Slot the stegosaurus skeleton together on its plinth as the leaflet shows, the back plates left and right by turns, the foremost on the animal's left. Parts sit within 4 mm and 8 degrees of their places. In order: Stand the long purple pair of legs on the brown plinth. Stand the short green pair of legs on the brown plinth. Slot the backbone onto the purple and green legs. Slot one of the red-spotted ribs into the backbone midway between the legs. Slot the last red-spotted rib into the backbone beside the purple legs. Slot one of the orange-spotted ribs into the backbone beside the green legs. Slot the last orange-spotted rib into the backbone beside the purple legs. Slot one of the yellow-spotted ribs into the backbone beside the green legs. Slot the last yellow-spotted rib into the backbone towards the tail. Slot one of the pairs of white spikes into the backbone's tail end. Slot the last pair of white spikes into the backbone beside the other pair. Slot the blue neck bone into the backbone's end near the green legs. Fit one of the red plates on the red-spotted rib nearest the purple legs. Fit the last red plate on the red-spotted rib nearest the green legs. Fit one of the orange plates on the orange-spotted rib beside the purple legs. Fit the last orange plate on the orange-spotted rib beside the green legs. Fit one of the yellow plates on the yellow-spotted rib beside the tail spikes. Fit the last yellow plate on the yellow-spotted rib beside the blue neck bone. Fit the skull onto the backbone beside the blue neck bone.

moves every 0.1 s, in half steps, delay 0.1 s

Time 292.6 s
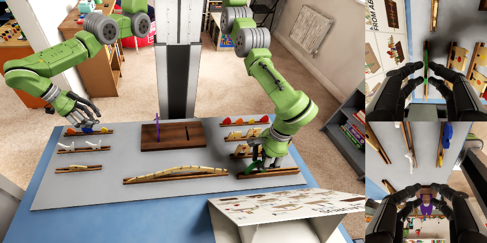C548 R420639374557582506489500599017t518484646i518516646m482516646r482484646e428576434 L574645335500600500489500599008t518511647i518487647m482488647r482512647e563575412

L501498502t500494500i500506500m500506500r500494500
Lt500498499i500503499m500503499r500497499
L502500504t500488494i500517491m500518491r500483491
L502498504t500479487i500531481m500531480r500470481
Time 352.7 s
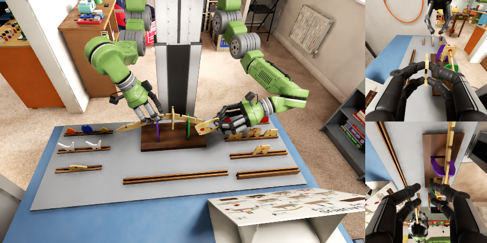C548 R484620365544590504489501599021t518482646i518518646m482518647r482481647e455590436 L536625360409540490489500599000t518508645i518493646m482492646r482507646e568591439

R602464479498500514500 L491502496498500514500
R600470480496500513500 L495502498
R592476482496500513500 L497498499499498503500
R580482485497502511500
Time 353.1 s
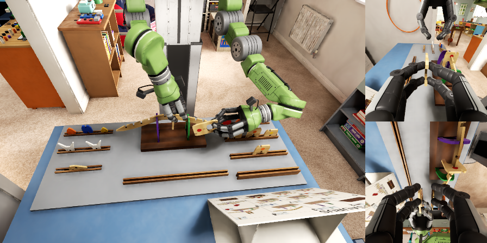C548 R505613360534594502489502599021t518482646i518518646m482518647r482481647e466585428 L534625358405530490489500599000t518508645i518493646m482492646r482507646e569592437

R562492490497502508500 L497498504498500501500
R544500493498500505500
R522508495 Lr500465476
R506514499
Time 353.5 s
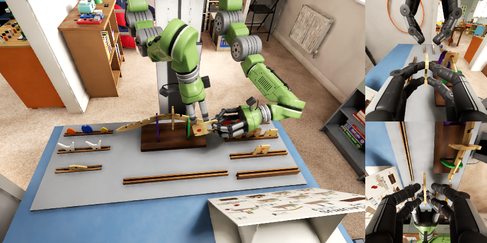C548 R519612358527596501489502599021t518482646i518518646m482518647r482481647e475582423 L534625358405529489489501599000t518508645i518493646m482492646r482507646e569592437

R499510503
hold
hold
hold
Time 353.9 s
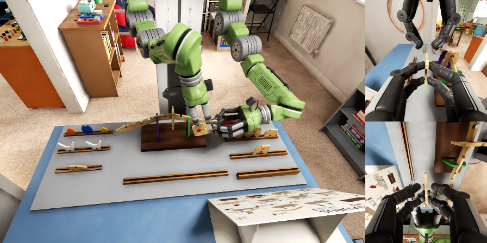C548 R520613357527596501489502599021t518482646i518518646m482518647r482481647e475583422 L534625358405529489489501599000t518508645i518493646m482492646r482508646e569592437

hold
hold
L499498503
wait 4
R495500503 L495498503
hold
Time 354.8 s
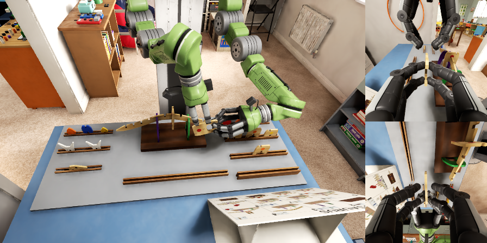C548 R520613357527596501489502599021t518482646i518518646m482518647r482481647e475583423 L534625358405529489489501599000t518508645i518493646m482492646r482508646e569592437

hold
hold
R504508503498500501500
R508518503
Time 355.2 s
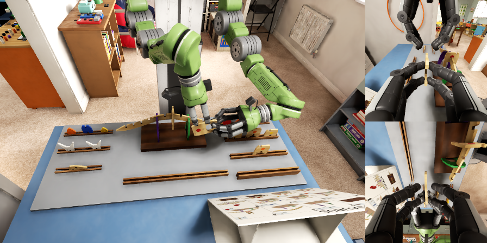C548 R520614357527596500489503599021t518482646i518518646m482518647r482481647e475584423 L533625358405529489489500599000t518508645i518493646m482492646r482508646e568592437

R509528504
R508530503t500502500i500498500m500496500r500503500
R505526502t500505500i500495500m500494500r500505500
R503516501r500505500
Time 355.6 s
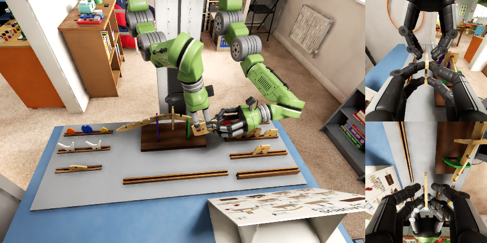C548 R522620357527596500489503599019t518483646i518518646m482517647r482482647e476587423 L534625358405529489489500599000t518508645i518493646m482492646r482508646e568592437

Rt500505500i500495500m500494500r500506500
Rt500505500i500495500m500494500r500506500
Ri500495500m500494500r500506500
Rt500505500i500495500m500496499r500506499
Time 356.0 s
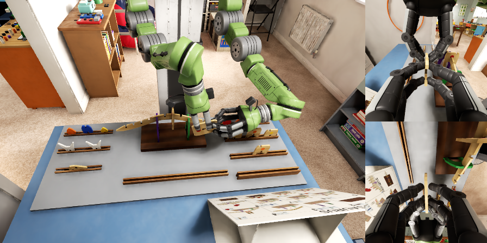C548 R522621357527596500489503599006t518489646i518512647m482510647r482489647e476588423 L533625358405529489489500599000t518508645i518493646m482492646r482508646e568592437

Rt500505500i500495500m500499499r500506500
R499500503t500504498i500494497m500491496r500507497
Rt500514492i500479488m500475487r500522488
Rt500523486i500466478m500463476r500534477
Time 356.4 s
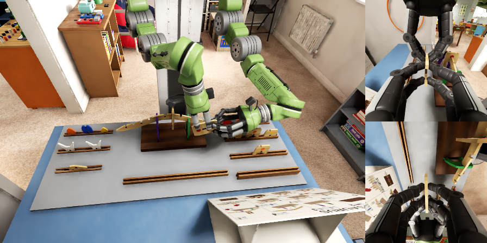C548 R522621357527596500489503599002t518491647i518510647m482510647r482492647e476588423 L533625358405529489489500599000t518508645i518493646m482492646r482508646e568592437

Rt500526484i500464475m500460472r500537473
Rt500525485m500461473r500537474
Lt500481490i500529483m500528484r500472484
Ri500465476 Lt500493497i500511495m500510496r500490496
Lt500501500i500499500m500499500r500501500
Lt500501500i500499500r500501500
Lt500502500i500499500m500499500r500501500
Lt500502499i500499499m500499499r500502499
Lt500506500i500493500m500494500r500506500
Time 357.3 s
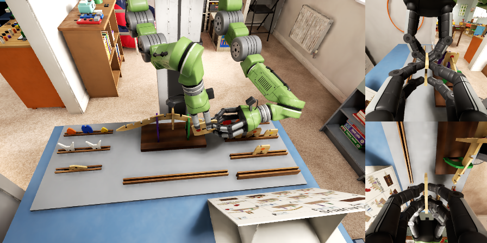C548 R522621357527596500489503599000t518493646i518508646m482508646r482493646e476588424 L534625358405529489489501599005t518511646i518491647m482490646r482510646e568592437

Lt500508501i500489500m500491500r500509500
Lt500505501i500491500m500493501r500507501
Li500496500
Li500499500
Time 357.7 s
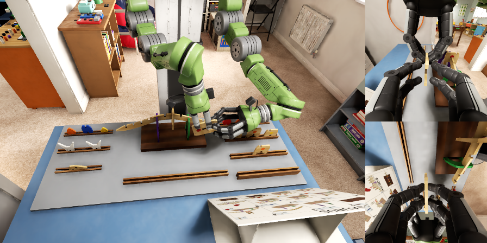C548 R522621357527596500489503599000t518493646i518508646m482508646r482492646e476588424 L533625358405529489489500599020t518518646i518482647m482483646r482517646e568592437

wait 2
L499498503
L501498502
L511494503
L521492505
L528490506
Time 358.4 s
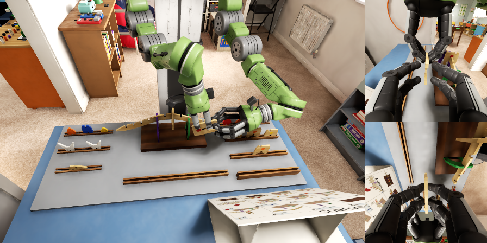C548 R522621357527596500489503599000t518493646i518508646m482508646r482492646e476588424 L536624358405529489489501599021t518518646i518481646m482482647r482518647e569592437

L531488507
L525488505
R497498504500502500500 L518492504
R496498502502510499500
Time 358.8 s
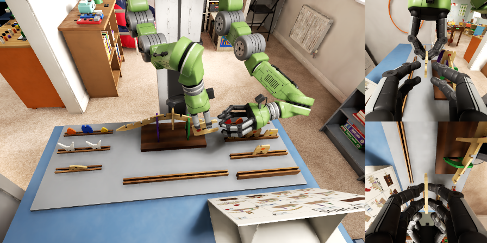C548 R522621357527596500489503599000t518493646i518508646m482508646r482492646e476588424 L541623359405529489489500599021t518518646i518481646m482482647r482518647e571590437

R496498502504522500500
R498498501511538499500
R499498503515552499500 L499498503
R499498503520570499500 L499498503
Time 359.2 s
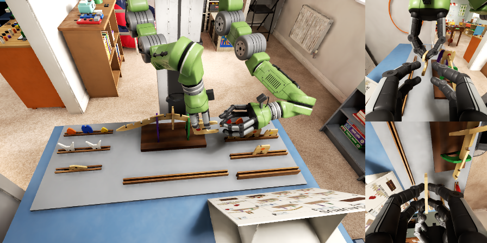C548 R522621357527596500509498600000t518493646i518508646m482508646r482492646e476589424 L542623359405529489489501599021t518518646i518481646m482482647r482518647e572590436

R497498504522582500500
R497498504527592500500
R498498501527596500500
R498500501527600500500
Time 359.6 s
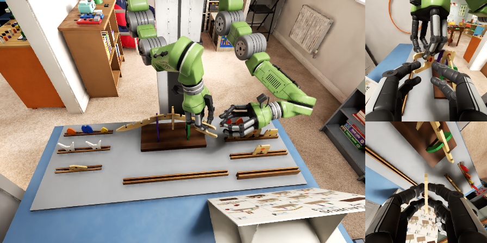C548 R522621357527596500563482575000t518493646i518508646m482508646r482492646e476591423 L542623359405529489489501599021t518518646i518481646m482482647r482518647e572590436

R498500501529600499500m500462474
R498498501529600499500
R497498504529600499500
R497498504527600500500
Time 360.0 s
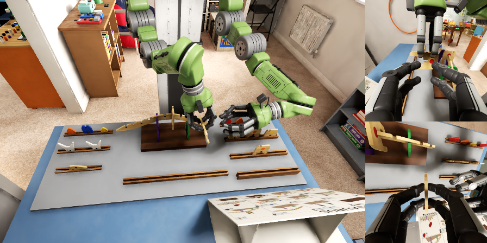C548 R522621357527596500596473511000t518493646i518508646m482508646r482493646e477593422 L542623359405529489489500599021t518518646i518481646m482482647r482518647e572590436

R497498504527600500500
R499498503529598499500e503500494
R498498501529598499500
R496498502527596500500
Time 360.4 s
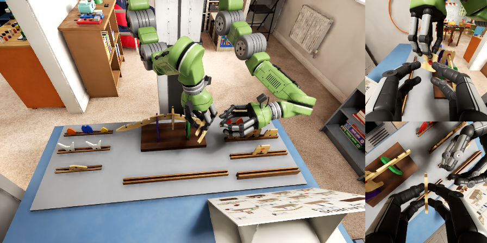C548 R522621357527596500578478442000t518493646i518508646m482508646r482493646e477595421 L542623359405529489489500599021t518518646i518481646m482482647r482518647e572590436

R496498502524590499500
R499498503521578498500
R499498503518566500500
R497498504513548500500
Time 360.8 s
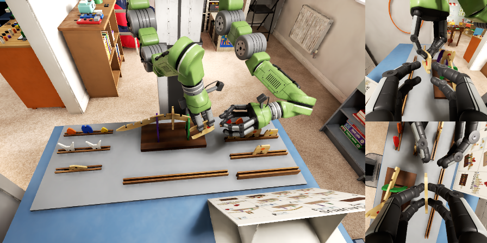C548 R522621357527596500530491405000t518493646i518508646m482508646r482493646e477597420 L542623359405529489489500599021t518518646i518481646m482482647r482518647e572589436

R497498504509532500500
Re498484501
R498498501502504499500
hold
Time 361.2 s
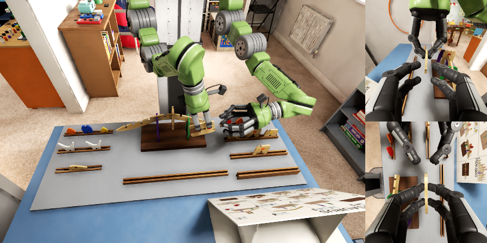C548 R522621357527596500511497401000t518493646i518508646m482508646r482493646e477597420 L542623359405529489489500599021t518518646i518481646m482482647r482518647e572589436

R496498502500500500500
hold
R497498504
hold
hold
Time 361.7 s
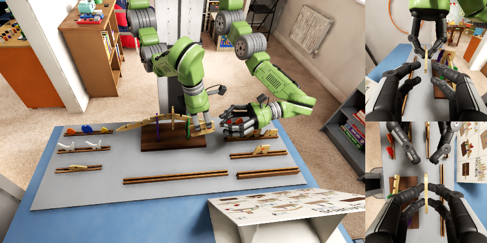C548 R522621357527596500511497401000t518493646i518508646m482508646r482493646e477597420 L542623359405529489489500599021t518518646i518481646m482482647r482518647e572589436

hold
L486504498498502501500
L473510496496502505500
L464514496
L462510497t500498500i500502500m500503500r500497500
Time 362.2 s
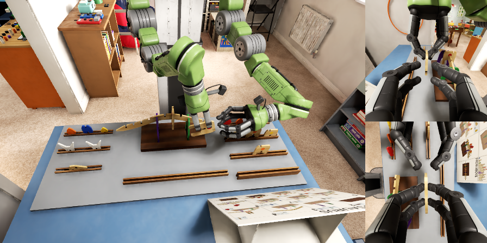C548 R522621357527596500511497401000t518493646i518508646m482508646r482493646e477597420 L538625358404527490490502599021t518518646i518481646m482482647r482518647e571591436

L469506500t500495500i500505500m500505500r500495500
L479502502m500505500r500495500
Lt500496500i500505500m500505500r500495500
L496500502t500495500i500505500m500505500r500495500
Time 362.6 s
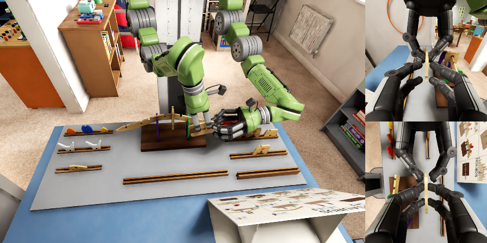C548 R522621357527596500511497401000t518493646i518508646m482508646r482493646e477597420 L533626358404527490490502599012t518514646i518485646m482486647r482514647e569592436

Li500505500m500505500r500495500
Lt500495500i500505500m500506500r500494500
Lt500501500i500505500m500506500r500494500
Li500506500m500501500r500499500
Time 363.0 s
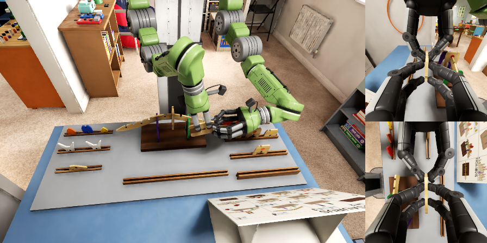C548 R522621357527596500511497401000t518493646i518508646m482508646r482492646e477597420 L533626358404527489490502599005t518510647i518489647m482490647r482510648e569592436

Li500507500r500500499
Lt500488496i500515493m500517492r500483492
Rt500525484m500463475r500537473 Lt500478489i500528482m500531482r500468481
L495498503t500471483i500537472m500539472r500459471
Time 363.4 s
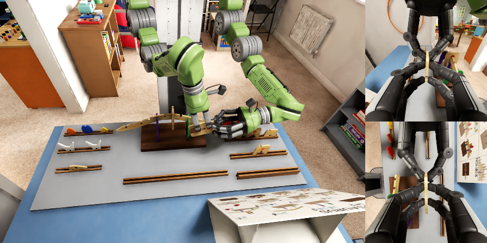C548 R522621357527596500511497401000t518493646i518508645m482508646r482492646e477597420 L533626358404527489489502599001t518510647i518493647m482492647r482509647e569592436

Lt500478488i500529481m500532480r500467480
Lt500481490i500526484m500529483r500470483
Rt500519489i500472484m500470483r500529482 Lt500478487i500531479m500534478r500465478
Rt500507497i500490496m500489496r500511495 Lt500475486i500534476m500537475r500462475
Rt500499500i500501500m500501500r500499500 Lt500476486i500533477m500536476r500464476
Rt500499500r500499500 Lt500480489i500528482m500531481r500469481
Rt500499500i500501500m500502500r500499500 Lt500478488i500531480m500534478r500465478
Rt500498500i500502500r500499500 Lt500479488i500530481m500533479r500467479
Rt500494500i500505500m500507500r500494500 Lt500481490i500526484m500529483r500470483
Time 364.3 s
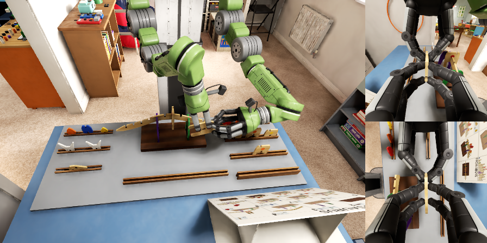C548 R522621357527596500511497401004t518490646i518511646m482511647r482490647e477597420 L533626358404527489490502599000t518509646i518493646m482493647r482508647e569592436

Rt500492500i500507500m500507499r500492499
Rt500491500i500507500r500494499
Rt500497501i500503501m500502500r500497500 L499498503
hold
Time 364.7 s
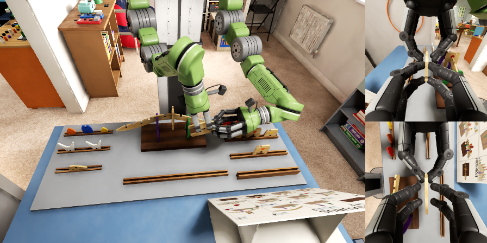C548 R522621357527596500511497401019t518482646i518517646m482517646r482483646e477597420 L533626358404527489490502599000t518509646i518493646m482493647r482508647e569592436

hold
Rt500501500i500499500
hold
R496494502
R495486503
R493478504
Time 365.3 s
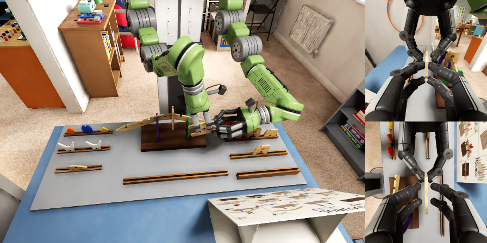C548 R522621357527596500511497401018t518483647i518517647m482517647r482483646e477597420 L533626358404527489490502599000t518509646i518493646m482493647r482508647e569592436

R490470503
R489466501
R490470503
R493480504
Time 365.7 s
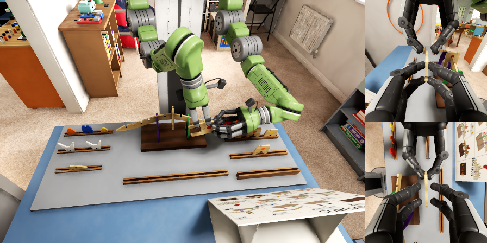C548 R520615357527596500511497401018t518483647i518517647m482517647r482483646e477592420 L533626358404527489490502599000t518509646i518493646m482493647r482508647e569592436

R495490503
hold
hold
hold
R496496505499496498500
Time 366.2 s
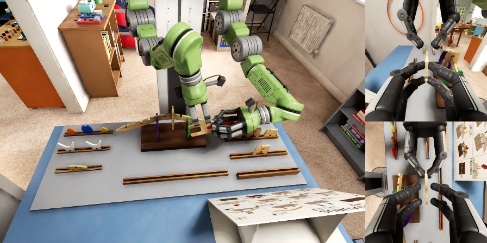C548 R520613357527596500511497401018t518483647i518517647m482517647r482483646e476590420 L533626358404527489490502599000t518509646i518493646m482493647r482508647e569592436

R491496505497492499500 Li500526485m500529482r500470482
R481498507495484498500
R472500508492474497500
R463502510490464494500 L496496505499502498500
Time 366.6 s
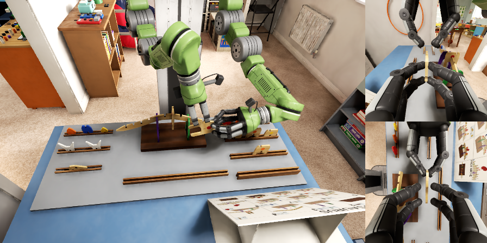C548 R518613358528596500517495402018t518483647i518517647m482517647r482483646e475590421 L533626358404527489490502599000t518509646i518493646m482493647r482508647e569592436

R456504511487456493500 L493494504495502496500
R453508513486452494500 L488490506490502489500
R450508512486450494500 L480488510485504485500
R448508513485450492500 L474486516481508481500
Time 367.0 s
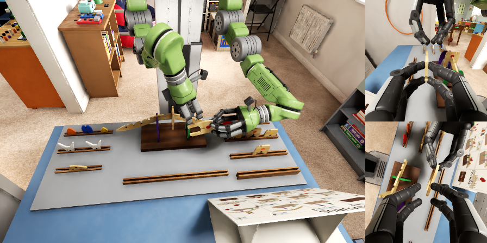C548 R510614359532595500544485411018t518483647i518517647m482517647r482483646e469591425 L532625358405530490491506599000t518509646i518493646m482493647r482508647e568592437

R450510512483448493500 L470484516478510475500
R451512514481450494500 L468482517476512472500
R451512514483450493500 L468480517476514472500
R450512512482450491500 L468478517477516473500
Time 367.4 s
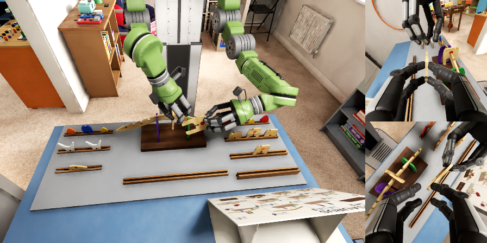C548 R500616362537593501571473435018t518483647i518517647m482517647r482483646e463592429 L526623361411544490500521598000t518509646i518493646m482493647r482508647e563593442

R452514511480450492500 L466476517477516473500
R453516513480452492500 L466476517479518473500
R453514513478452493500 L468474517479518473500i500525486
R451514514478452493500 L468472517479520473500
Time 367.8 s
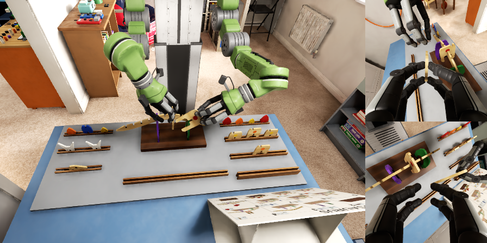C548 R490619364542591502586461468018t518483647i518517647m482517647r482483646e458593433 L520619364420559492516535592000t518509646i518493646m482493647r482508647e559592445

R451516514478452493500 L468472517479522473500
R452516511478452491500 L466474517482522473500
R452516511476452492500 L466474517484522473500
R453518513476452492500 L467474515484522473500
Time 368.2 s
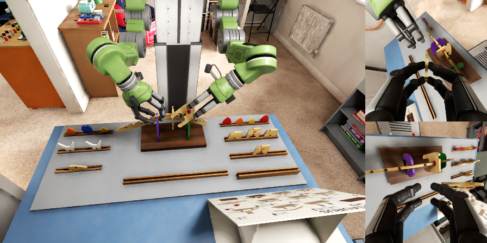C548 R480623366546589503588454505018t518483647i518517647m482517647r482483646e453593437 L514614367432573493537543583000t518509646i518493646m482493647r482508647e554590446

R453518513476452492500 L468474517484524473500
R453520513475454491500 L468474517486526473500
R453518513473454491500 L468476517488526472500
R453520513473454491500 L468478517489526474500
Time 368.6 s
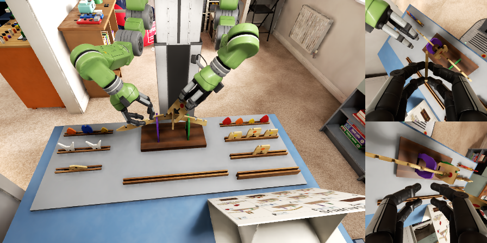C548 R470627368551586504577452542018t518483647i518517647m482517647r482483646e450592440 L507609370446584494558542569000t518509646i518493646m482493647r482508647e549586445

R453522513473454491500 L466482517489526474500
R453524513473454491500 L466486517491528473500
R453524513471456492500 L468490517491528473500
R455526512470456491500 L468496517493528474500
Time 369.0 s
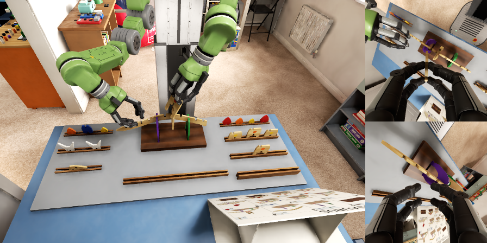C548 R460631371555583505555459573018t518483647i518517647m482517647r482483646e446591441 L501606373463593496578534553000t518509646i518493646m482493647r482508647e542581443

R455530512470456491500 L468504517495528473500
R453532513470456491500 L468512517496528475500
R453534513469456492500 L468520517496530475500
R455538512469458492500 L469530518497530477500
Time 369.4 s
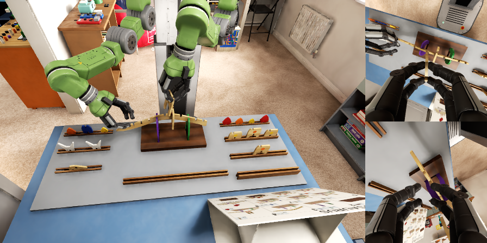C548 R451637373560580506526473593018t518483647i518517647m482517647r482483646e442590441 L494607376480598498592519535000t518509646i518493646m482493647r482508647e535578442

R457538513470460491500 L473540516500526478500
R463542512474466493500 L478548514500522482500
R473542509478474496500 L483550511500516487500
R485536506485484497500 L493542508500510491500
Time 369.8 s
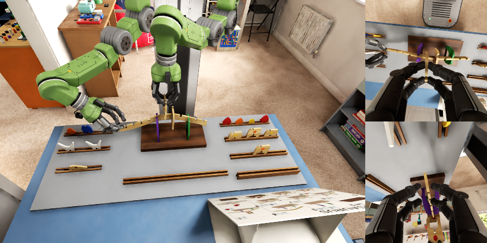C548 R442646375563577507498493600018t518483647i518517647m482517647r482483646e437590439 L488615379496600500599504516000t518509646i518493646m482493647r482508647e528580441

R496526505492490497500 L498530505
R505518504 L502514504
R509514504 L502504504
R508506503
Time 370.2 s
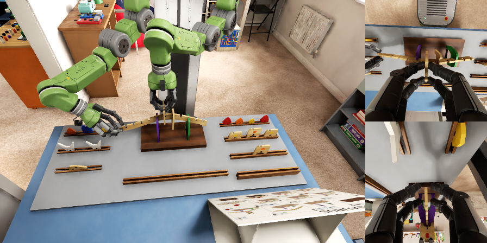C548 R440652376565576507489500599018t518483647i518517647m482517647r482483646e436592438 L487622380500600500599500512000t518509646i518493646m482493647r482508647e527584442

Li500524487m500530482r500469482
L501498502
hold
hold
hold
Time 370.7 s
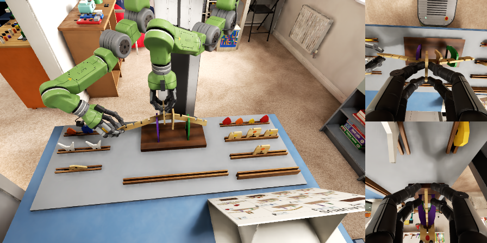C548 R440653376564576507489500599018t518483647i518517647m482517647r482483646e436593438 L487622380500600500599500512000t518508646i518493647m482493647r482508647e527584441

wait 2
R504498503
Re499476498 L505498502e506464508
R505498502
hold
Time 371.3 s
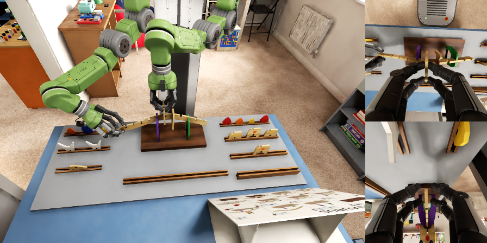C548 R441654376564576507489500599018t518483647i518517647m482517647r482483646e437592438 L487622379500600500599500512000t518508646i518493647m482493647r482508647e527582442

hold
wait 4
R502498504
hold
hold
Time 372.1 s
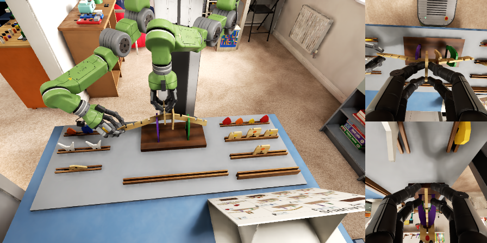C548 R441653376564576507489500599018t518483647i518517647m482517647r482483646e437591438 L487622379500600500599500512000t518508646i518493647m482493647r482508647e528579443

hold
L504502503
L505504504
L505510504
L502514504
L502518504
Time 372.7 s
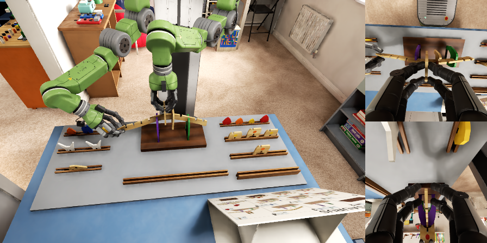C548 R441653376564576507489500599018t518483647i518517647m482517647r482483646e437591438 L488623380500600500599500512000t518508646i518493647m482493647r482508647e528580443

L502516504
L504516503t501479488i500525486m500532480r500467479
L503514501t501477486i500529483m500535476r500464476
L503512501t500474485i500532480m500538473r500461473
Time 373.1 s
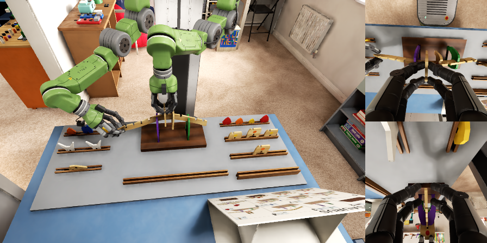C548 R441653376564576507489500599018t518483647i518517647m482517647r482483646e437591438 L488626380500600500599500512000t518508646i518493647m482493647r482508647e528582443

L503512501t500474484i500534478m500539471r500460471
L504514503
L502516504m500539472
L503518505
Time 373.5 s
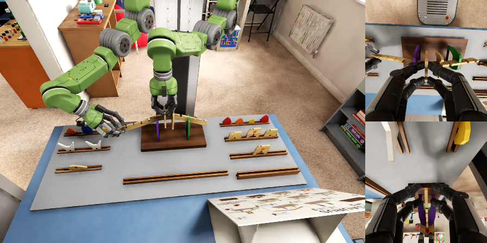C548 R441653376564576507489500599018t518483647i518517647m482517647r482483646e437591438 L488628379500600500599500512000t519508645i518493646m482493646r482508647e528583443

L502522504
hold
hold
hold
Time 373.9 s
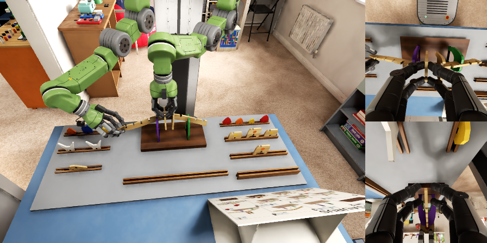C548 R441653376564576507489500599018t518483647i518517647m482517647r482483646e437591438 L488630380500600500599500512000t519508645i518493646m482493646r482508647e528585444

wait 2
R505502502e501490497 L502502504t500486493i500518491m500522488r500478488e499504498
R508504503t500503500i500497500m500497500r500502500 L502498504t500499500i500501500m500501500r500499500
R508504503t500505500i500494500m500494500r500505500 Lt500501500i500499500m500499500r500501500
Rt500505500 Lt500502500i500499500m500499500r500501500
